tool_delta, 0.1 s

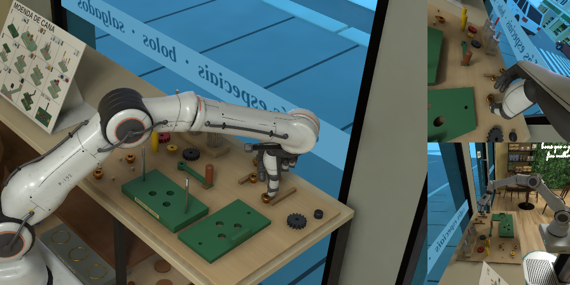R 201 1099 1410, 0 100 0, -12 0 99, 43, tips 21 34 177, 33 98 178, 9 99 178, -14 57 94, -30 55 84. Base. Camera 1176, 3 57 82, 100 -5 0

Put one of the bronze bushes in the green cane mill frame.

R503501525499501500491t500504500i500497500m500496500r500500500l500500499 B500500500
